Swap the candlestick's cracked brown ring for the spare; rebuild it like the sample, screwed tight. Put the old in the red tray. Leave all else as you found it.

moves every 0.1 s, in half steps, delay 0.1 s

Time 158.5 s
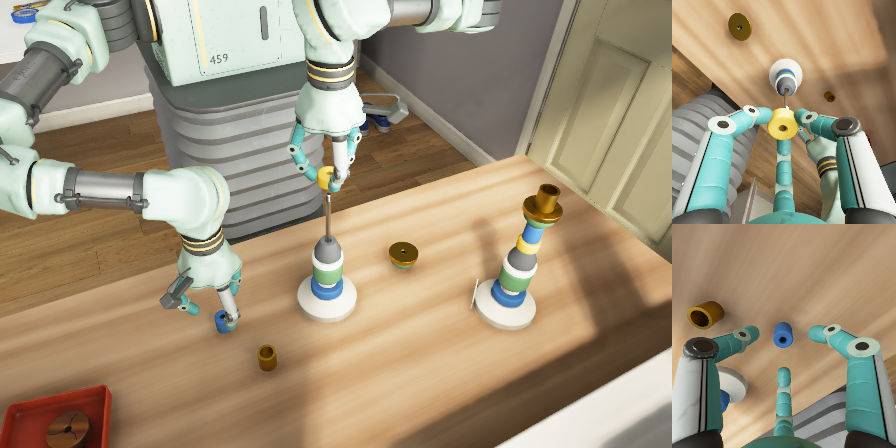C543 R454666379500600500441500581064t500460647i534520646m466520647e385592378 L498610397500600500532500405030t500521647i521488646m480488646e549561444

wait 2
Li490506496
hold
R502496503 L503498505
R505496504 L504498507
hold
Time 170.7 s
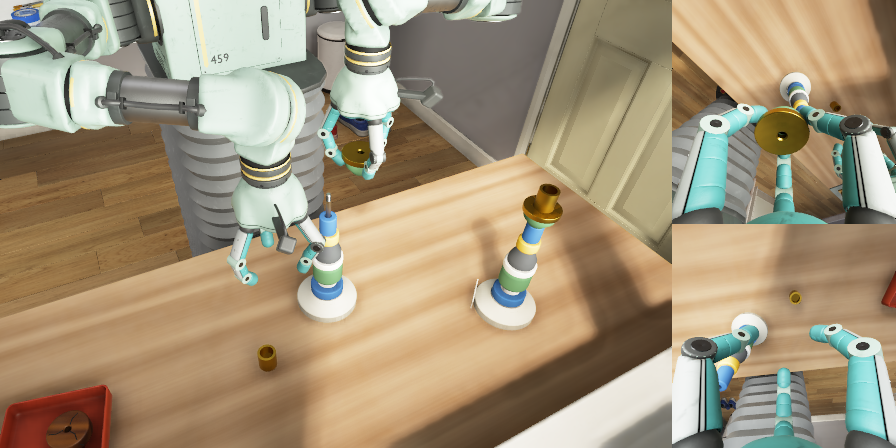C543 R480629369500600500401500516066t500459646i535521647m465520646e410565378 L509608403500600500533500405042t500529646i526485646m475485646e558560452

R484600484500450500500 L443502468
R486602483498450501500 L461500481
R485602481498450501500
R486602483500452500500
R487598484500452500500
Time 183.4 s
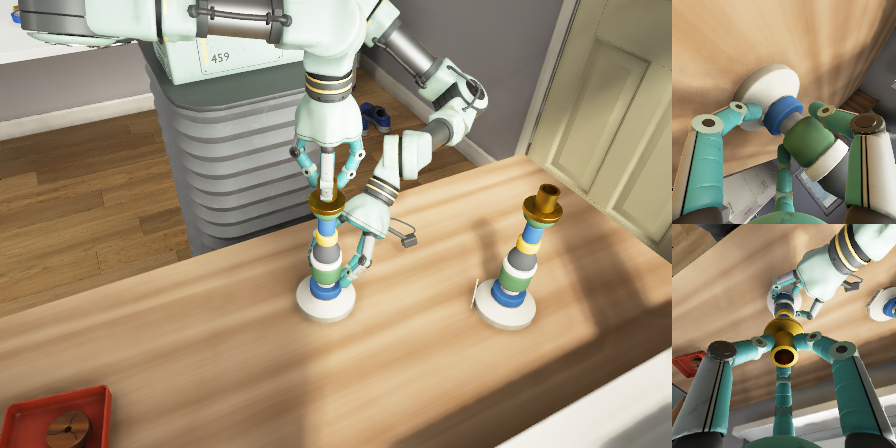C543 R498614396500600499587500450024t500480646i517510646m482510646e429546387 L502667400452568444543463418062t500540646i531481646m465480647e568630492

R498500501502550499500e501514494 Li515494503
R498500501500586500500m510494495 Li516494503
R498500501500618500500 L494508499
R498500501500640500500 Li517493502
R498500501500652500500
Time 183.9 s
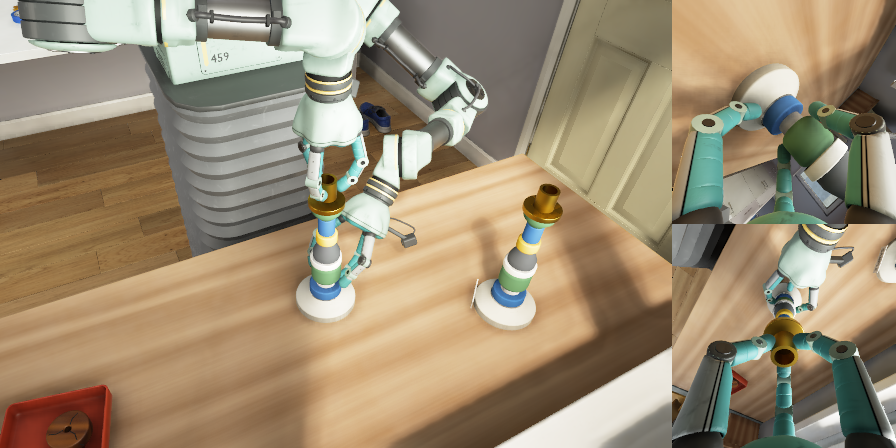C543 R498614396500600500556500417024t500481645i518510646m482510646e429547386 L502667400452568444543463418063t500540646i532481646m465480647e568630492

R498500501500656500500 Li518493502
R498500501500658500500 Li518493502
R498500501500658500500e502526492 Li519492502
R498500501500656500500
R498500501499656498500 Li520492502
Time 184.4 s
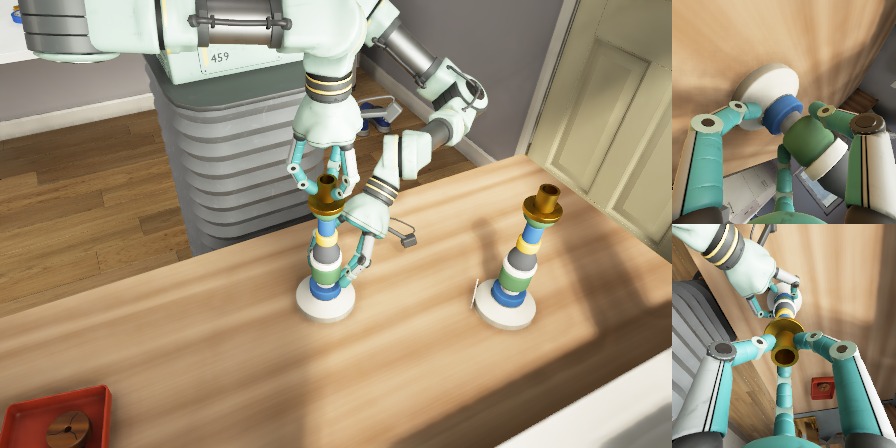C543 R498614396500600500457500410024t500481645i518510646m483510646e429550386 L502667400452567444543463418063t500540646i533481646m465480647e568630492

R498500501499656498500
R498500501500656500500i489494495m509492495 Li521491502
R498500501500656500500
R498500501500656500500 Li522491502
R497500502500656500500
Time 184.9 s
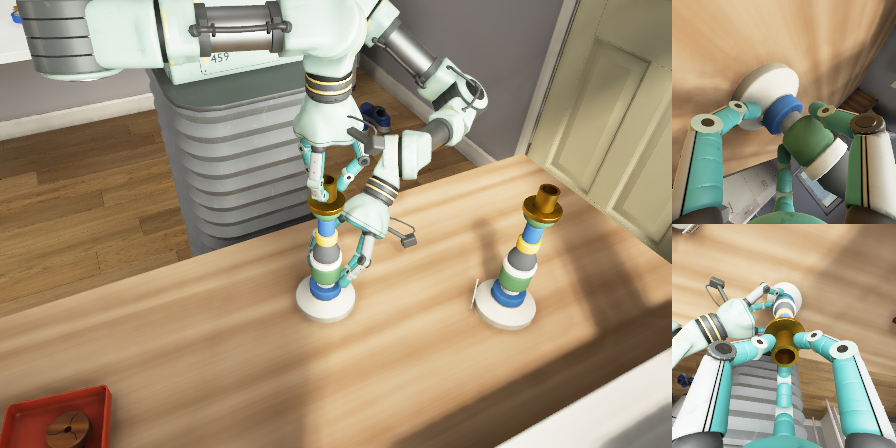C543 R498614396500600500400500491024t500481645i519510646m483510646e429554384 L502666400452567444543463418063t500540646i533481646m465480647e568630492

R497500502500656500500 Li523490502
R497500502500656500500
R498500501500656500500i488495495m508493496e506532494 Li524490501
R497500502500658500500
R497500502500658500500 Li524490501
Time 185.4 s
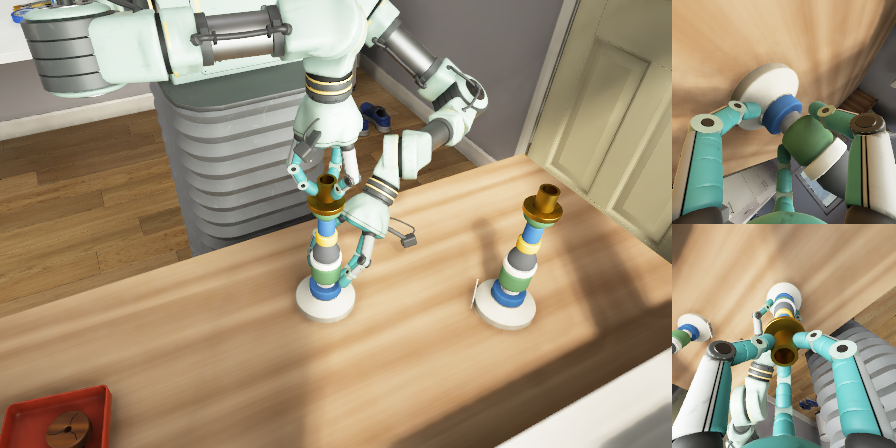C543 R498614396500600500442500581024t500480645i519509646m483509646e429558383 L502666400452567444543463418063t500540646i533481646m465480647e568630492

R497500502500656500500 Li524490501
R497500502500656500500 Li525490501
R498500501500656500500 Li525489501
R497500502500656500500e507542496
R498500501500656500500
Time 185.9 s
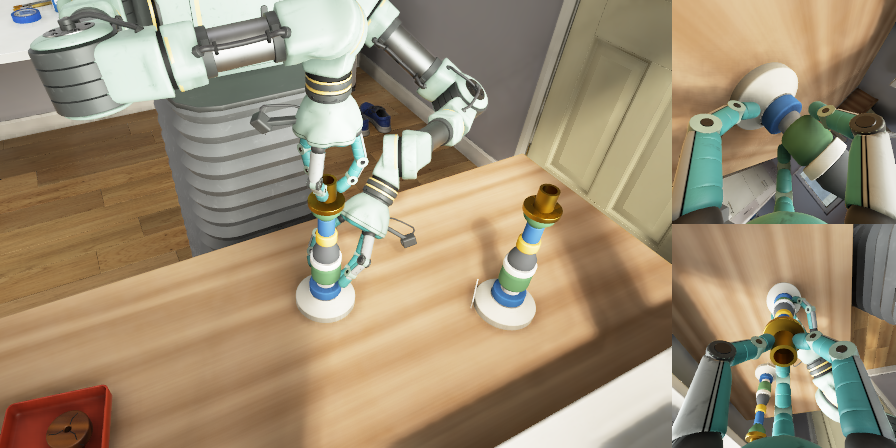C543 R498614396500600500541500591024t500480646i518509646m482509646e430564382 L502666400452567444543463418064t500540646i534480646m465480647e568630492

R498500504502656499500 Li525489501
R499500503502656499500 Li526489501
R499500503500656500500
R499500503500648500500
R499500503500610500500
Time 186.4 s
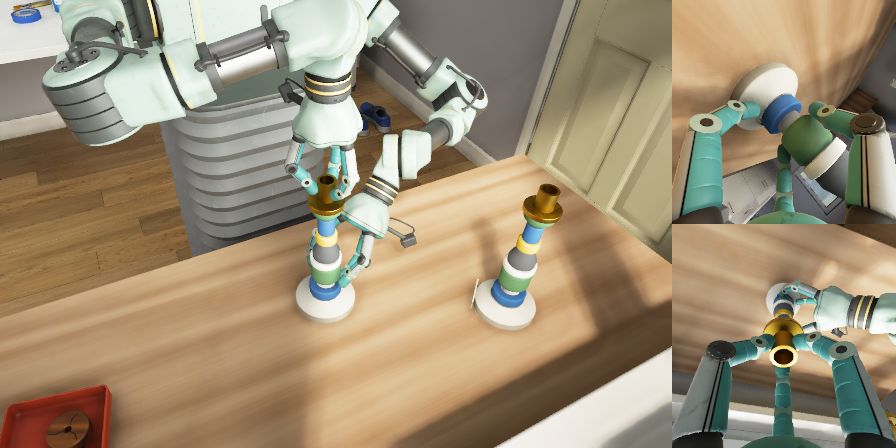C543 R498614396500600500599500511024t500480646i517510646m482509646e431571382 L502666400452567444543463418064t500540646i534480646m465480647e568630492

R498500501500566500500 Li526488501
Ri491494496m511495495
Li527488500
hold
hold
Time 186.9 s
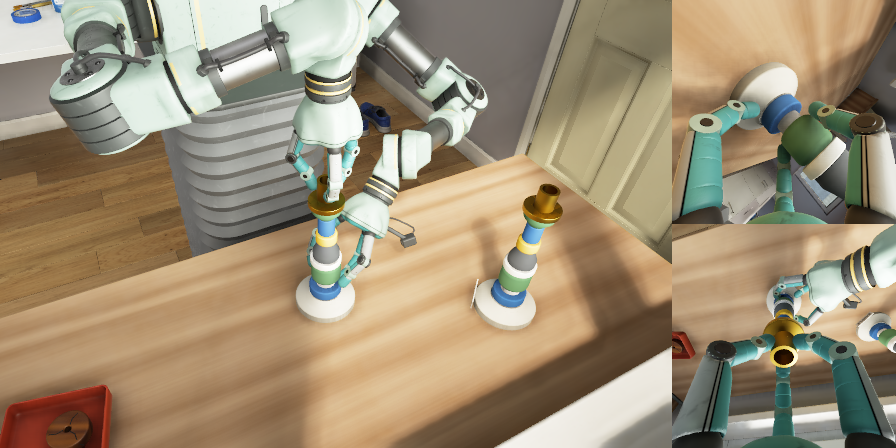C543 R498614396500600500596500472024t500480646i517510646m482509646e432574382 L502666400452567444543462418064t500540646i534480646m465480647e568630492

R499500503500496500500t500507497i493496497m508495497
R499500503500490500500t500502499i498498499m503498499 Li527488500
R499500503500472500500t500499500i501500500m499500500
R498500501500448500500t500498500i502501500m499501500
R498500501500412500500t500497500i503502500m498502500
R497498499500382500500
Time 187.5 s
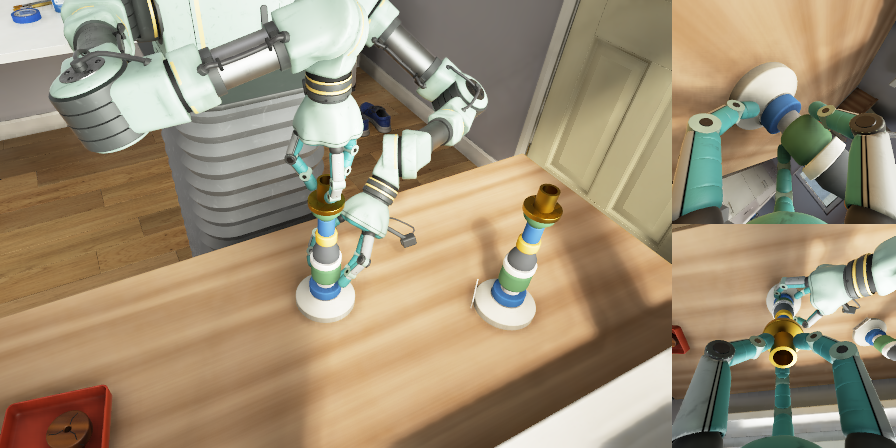C543 R498615397500600500599500483028t500478646i518511646m479509647e432573382 L502666400452567444543462418064t500540646i535480646m465480647e568630492

R497498499500360500500
R497498499500350500500i501501500m499501500e494468502
R498498501500346500500t500499500i502501500m499502500 Li528487500
R498498501500344500500t500499501
R497498499500344500500t500499501
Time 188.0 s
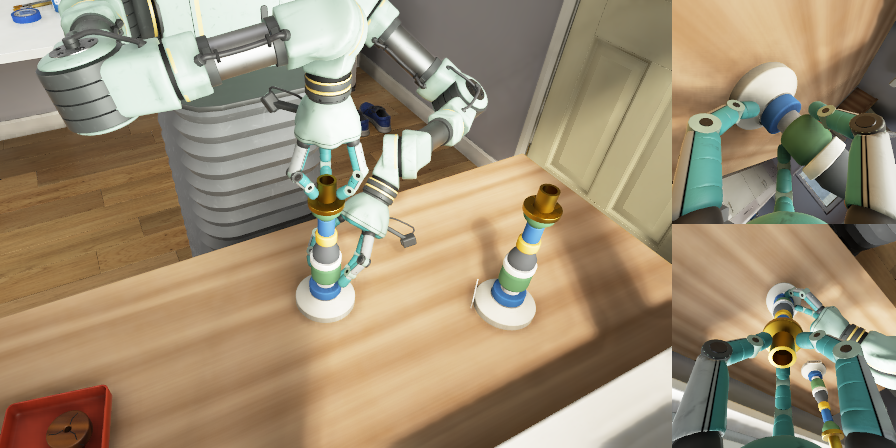C543 R498615397500600500576500565033t500476646i521512646m478512647e431568382 L502666400452567444543462418064t500540646i535480646m465480647e568630492

R497498499500344500500i501500501
R497498499500346500500t500499500
R498498501500346500500
R498498501500344500500
R497498499500344500500e501478504
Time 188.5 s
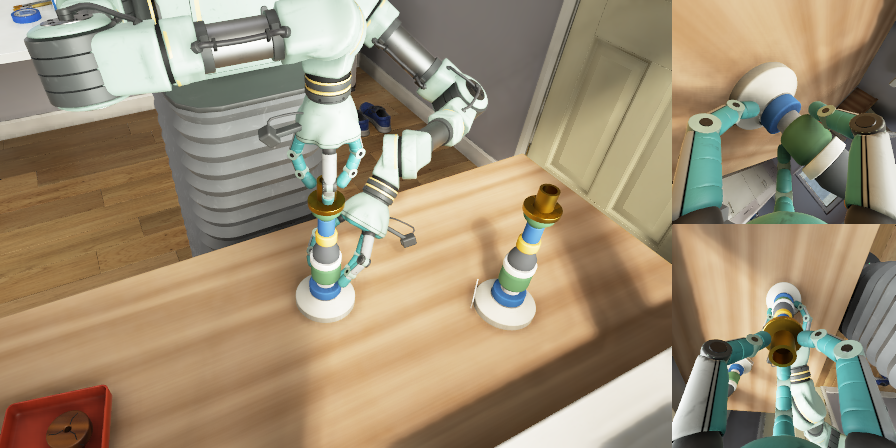C543 R498615397500600500473500596036t500474647i523513647m478513647e429560383 L502666400452567444543462418065t500540646i535480646m465480647e568630492

R497498499500344500500
R497498499500344500500
R499498498500344500500
R498498501500344500500
R498498501500344500500
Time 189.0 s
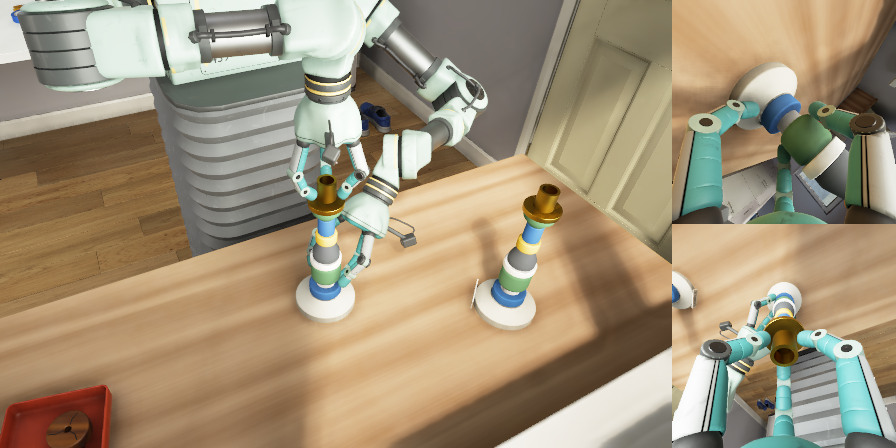C543 R498615396500600500403500525036t500474647i523513647m478513647e429555384 L502666400452567444543462418065t500540646i535480646m465480647e568630492

R498498501500344500500
R497498499500344500500
R499498498500344500500
R499498498500344500500
R498498501500344500500
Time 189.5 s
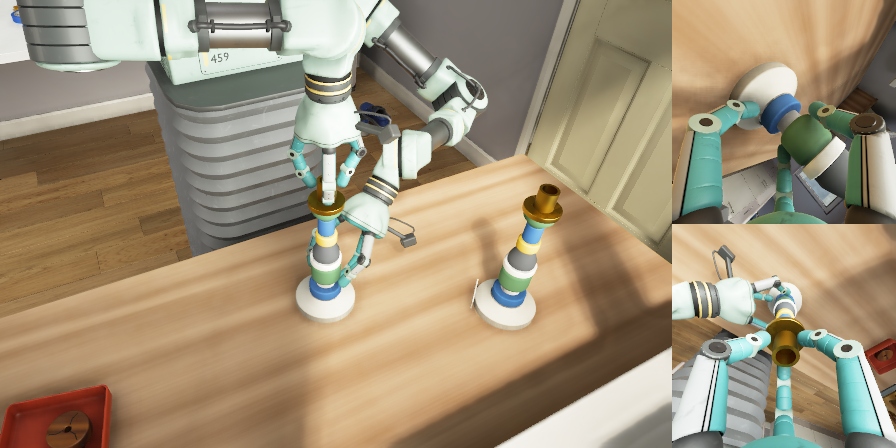C543 R498615396500600500423500437036t500474647i523513647m478513647e429551385 L502666400451567444543462418064t500540646i535480646m465480647e568630492

R498498501500344500500e502492503
R498498501500344500500 Li529486500
R497500499500344500500
R497498499500344500500
R497498499500344500500
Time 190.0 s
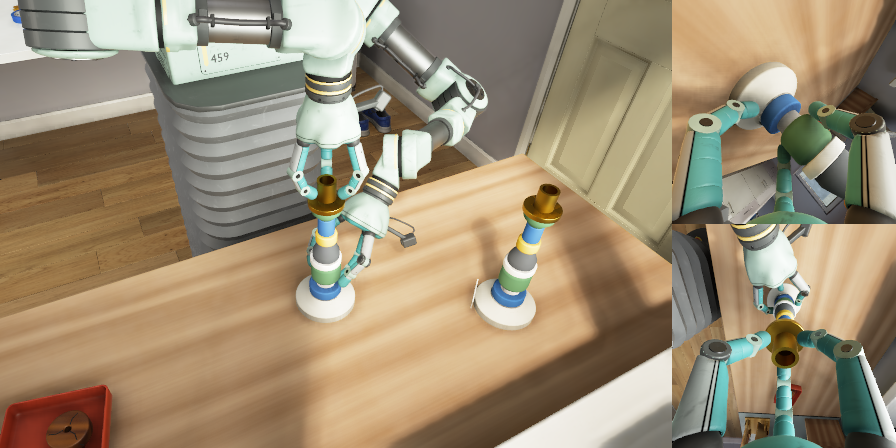C543 R498614397500600500515500401036t500474647i523513647m478513647e429549386 L502666400451567444543462418065t500540646i535480646m465480647e568630492

R498498501500352500500
R500498500500390500500
hold
hold
R497498499
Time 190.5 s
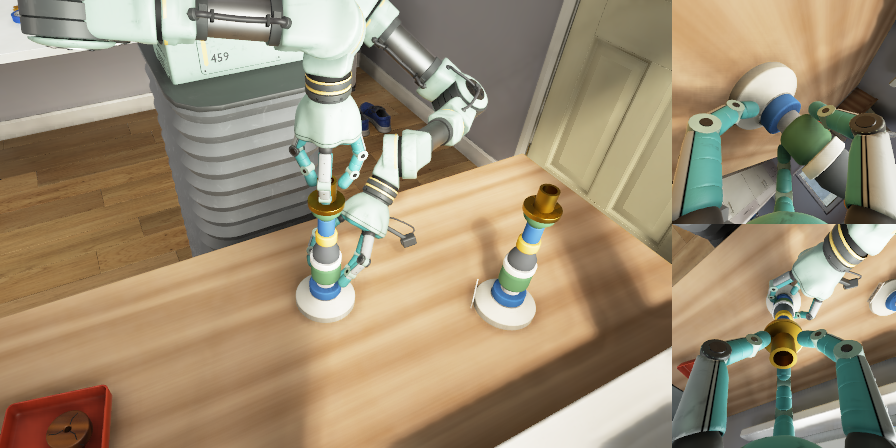C543 R498615397500600500586500449036t500474647i523513647m478513647e429546387 L502666400452567444543462418065t500540646i535480647m465480647e568630492

hold
hold
R496498498t500504500i496498500m504498500
R497498495500502500500t500505500i495497500
R497498495500504500500t500505500i495497500m504498500
Rt500505500i495497500m505497500
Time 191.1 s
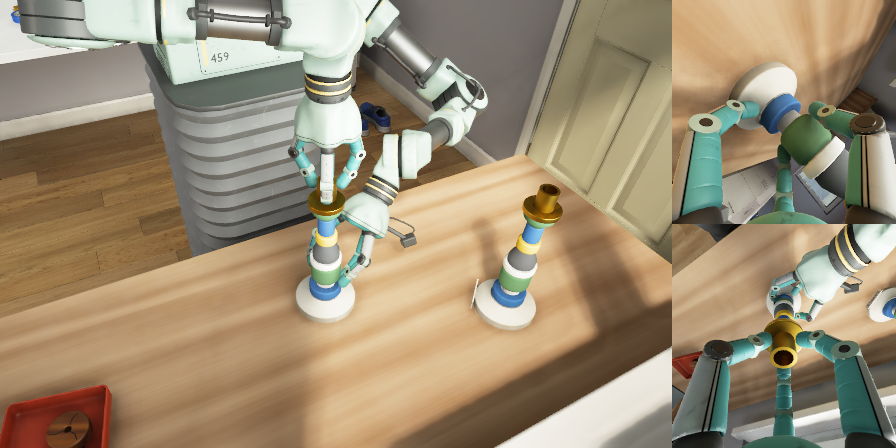C543 R498614396500600500587500450031t500477647i520511647m480512647e429546387 L502666400452567444543462418065t500540646i535480647m465480647e568630492

R497498499500504500500t500501500i498499499m501500500
R497498499500512500500t500504498i493497497m505497498
R497500499500548500500t500508496i489494494m509494495
R497500499500590500500t500510495i486492492m512492493
R497498499500624500500i486493493
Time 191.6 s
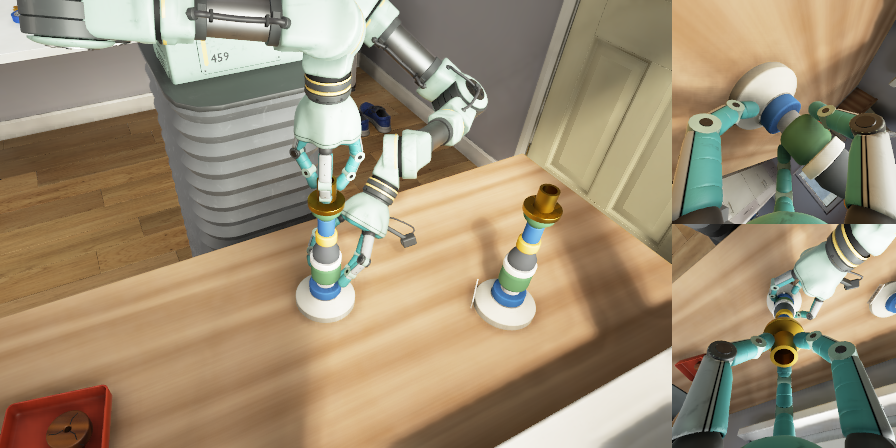C543 R498614396500600500583500444026t500479646i518510647m482511647e429547387 L502666400451567444543462418065t500540646i535480647m465480647e568630492

R497498499500642500500
R497498499500648500500
R497498499500650500500e500520493
R497498499500650500500
R497498499500650500500
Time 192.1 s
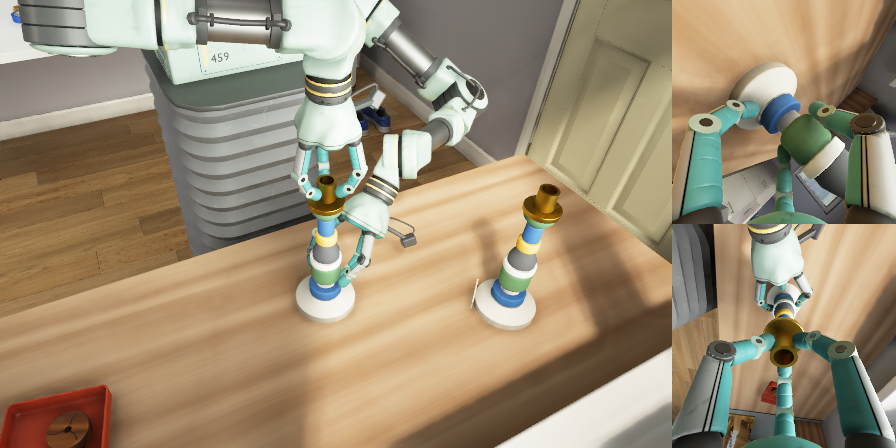C543 R498615396500600500498500400025t500479646i518509646m483511646e429549386 L502666400451567444543462418065t500540646i535480647m465480647e568630492

R497498499500650500500
R497498499500650500500
R497498499500650500500
R497498499500650500500i486495494m510492495
R497498499500650500500
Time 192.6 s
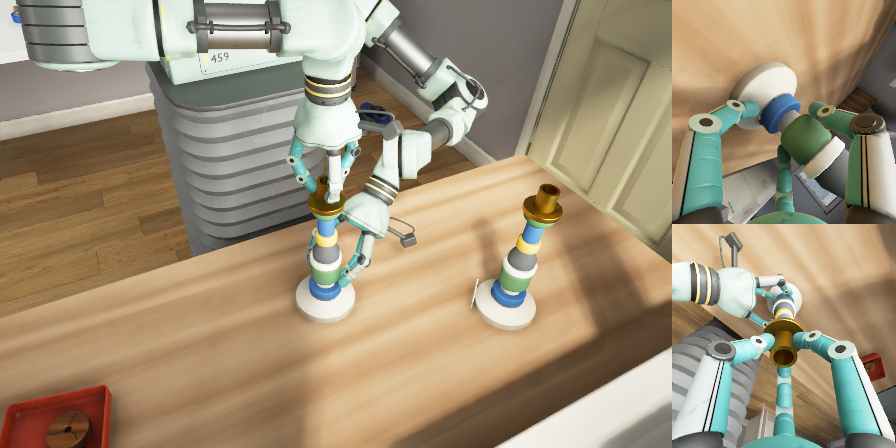C543 R498615396500600500421500439025t500479646i518509646m483511646e429552385 L502666400451567444543462418065t500540646i535480647m465480647e568630492

R497498499498650501500e503524493
R498498501498650501500t500508497i489496495m509493495
R498498501500650500500t500507497i491497496m507494496
R498498501500650500500
R497498499500650500500t500506498m508494496
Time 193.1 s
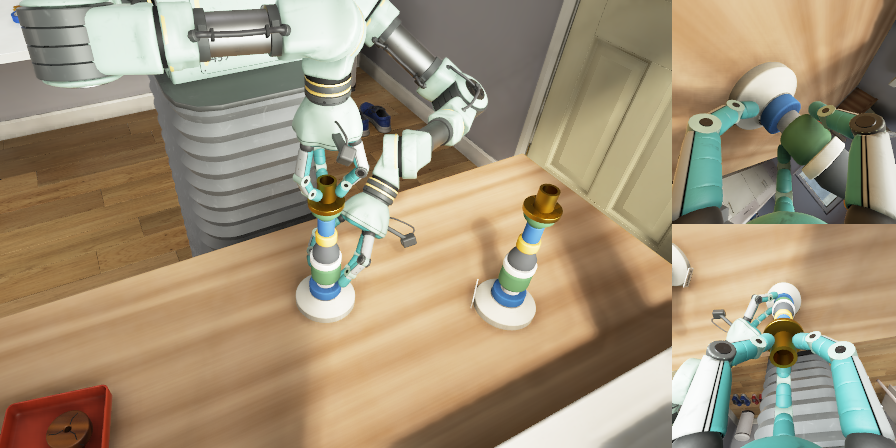C543 R498615396500600500406500534026t500479646i517510646m482510646e429556384 L502666400451567444543462418065t500540646i535480647m465480647e568630492

R497498499500650500500t500507498i490496496m509494496
R497498499500650500500
R498498501500650500500 Li529486499
R497498499500650500500
R498498501500650500500e507536496
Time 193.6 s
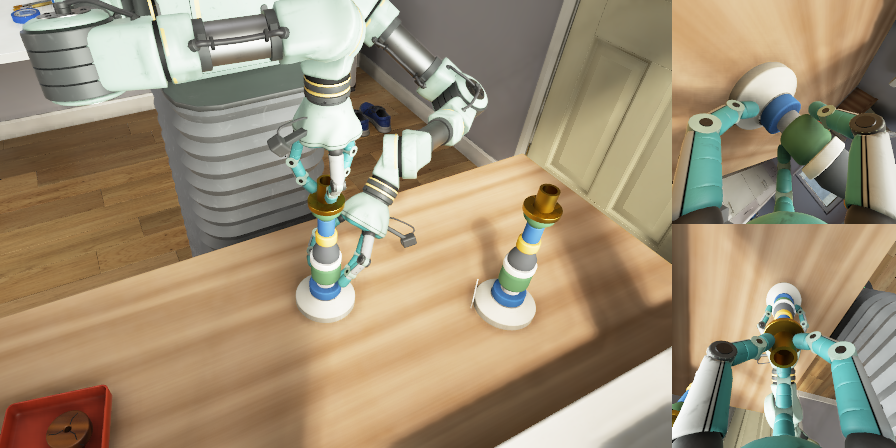C543 R498615396500600500477500597026t500480646i517510647m481511646e429560382 L502666400452567444543462418065t500540646i535480647m465480647e568630492

R498498501501650502500
R500498500501652502500
R499498498501652502500
R499498498500650500500
R497500499500650500500
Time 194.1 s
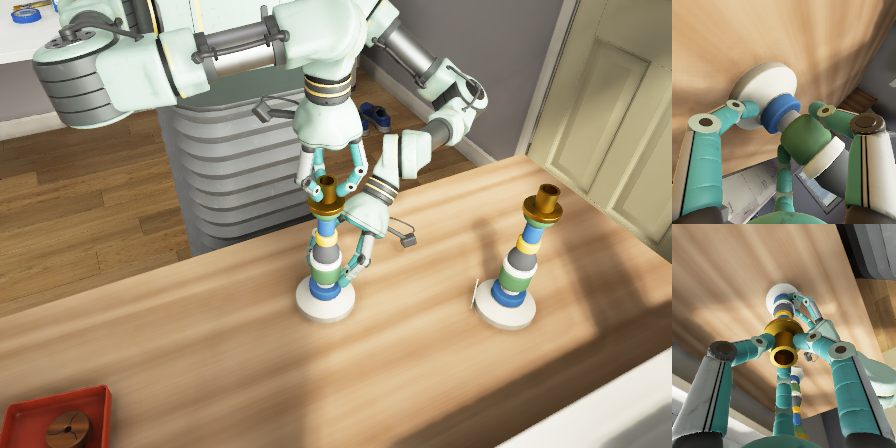C543 R498615396500600500570500571026t500480646i518510647m482511646e430567382 L502666400452567444543462418065t500540646i535480647m465480647e568630492

R497498499500650500500
R497498499500642500500t500507497i489494495
R497498499500606500500i488494495m510493495
Rt500508496i488494494m510492495
R497498499500528500500t500509496i486494493m511492494
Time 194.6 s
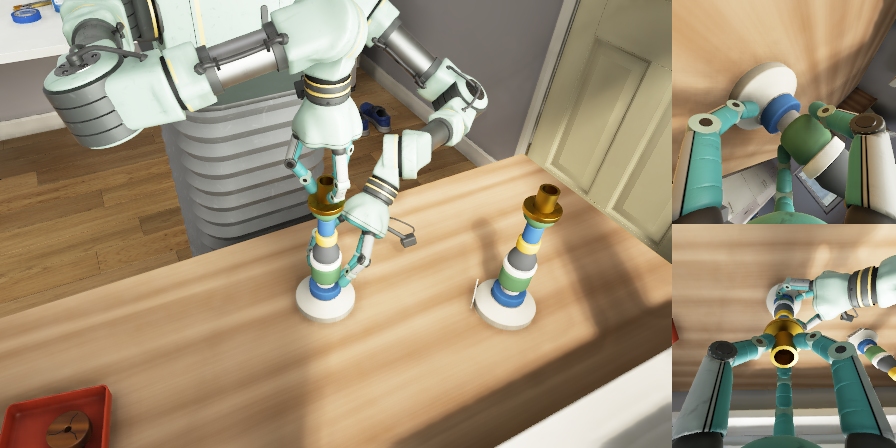C543 R498615396500600500599500485026t500480646i518510647m482511646e431573382 L502666400451567444543462418065t500540646i535480647m465480647e568630492

hold
hold
hold
R497498499500498500500t500507497i490495495m508494496
R497498499500492500500t500502499i496498499m503498499
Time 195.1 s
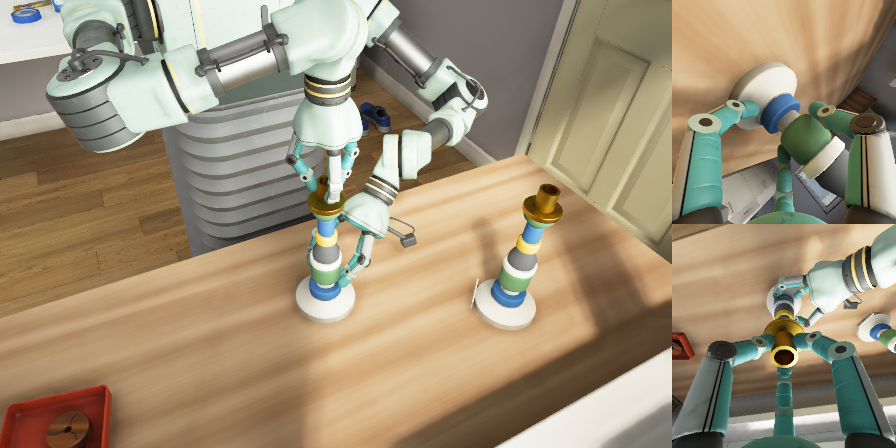C543 R498615396500600500596500473025t500480646i518510647m482511646e431573382 L502666400451567444543462418065t500540646i535480647m465480647e568630492

R497498499500472500500t500499500i501500500m499500500
R497498499500448500500t500498500i502501500m498501500
R497498499500414500500t500497500i503502500m497502500
R497498499500382500500t500497500e496478501
R498498501500360500500i502501500
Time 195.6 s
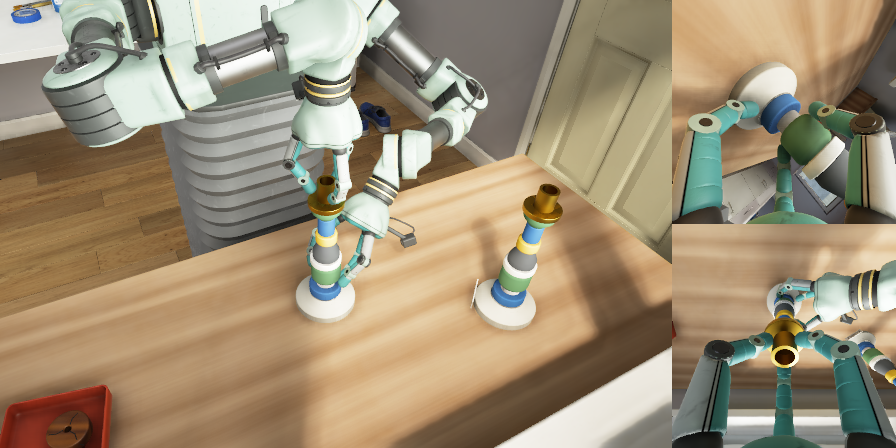C543 R498615396500600500600500502032t500477646i521512647m480512646e431572382 L502666400451567444543462418065t500540646i535480647m465480647e568630492

R500498500500350500500i501501500
R500498500500346500500t500499500m499500500
R498498501502346499500
R497498499502344499500
R497498499502344499500
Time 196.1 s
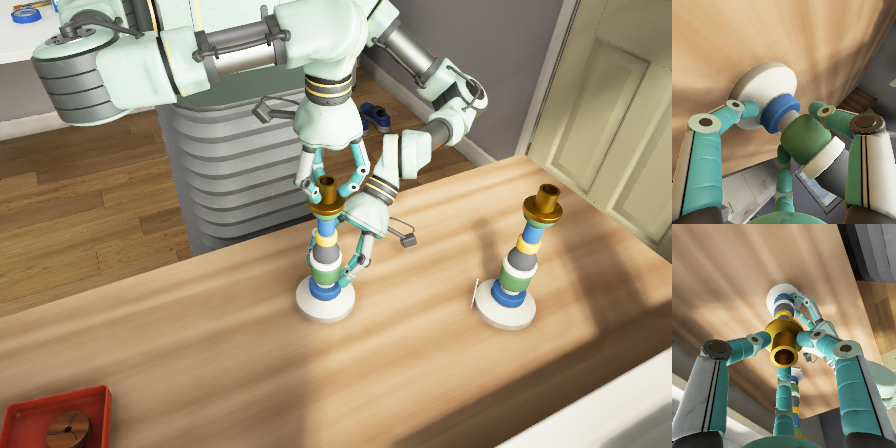C543 R498615396500600500543500590035t500475646i522513647m478513647e430564382 L502666399451567444543462418065t500540646i535480646m465480647e568630492

R497498499499344498500
R498498501499344498500
R498498501500344500500
R498498501500344500500
R499498498500346500500e501482504
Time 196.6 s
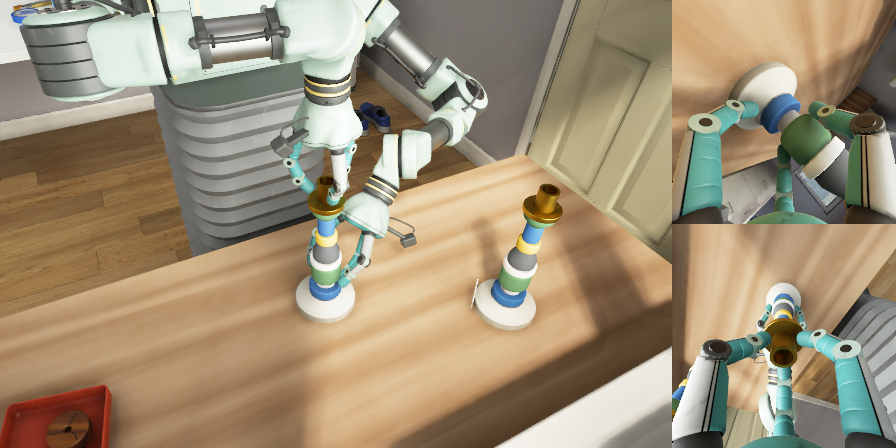C543 R498615396500600500453500588035t500474646i522513647m478513647e429559383 L502666399452567444543462418065t500540646i535480647m465480647e568630492

R499498498502346499500
R497500499502344499500
R497500499502344499500
R498498501500344500500
R498498501499344498500
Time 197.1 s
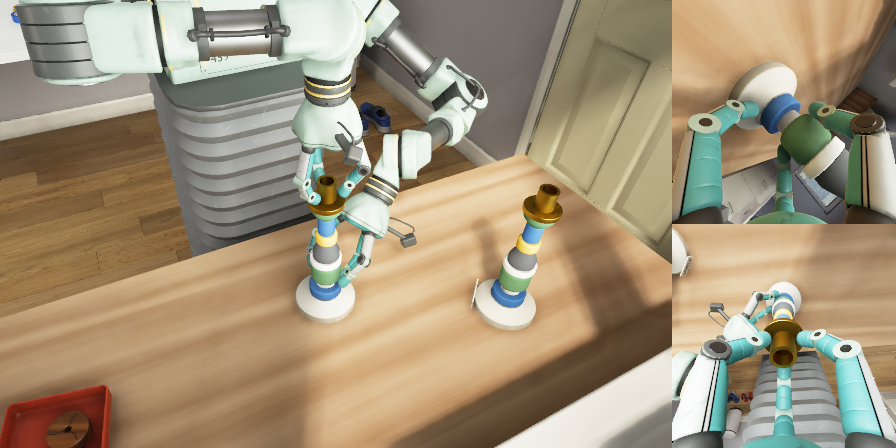C543 R498615396500600500400500494035t500474646i522513647m478513647e429554384 L502666399451567444543462418065t500540646i535480646m465480647e568630492

R498498501500344500500
R498498501502344499500
R499498498500344500500 Li529486500
R497498499502344499500
R499498498500344500500
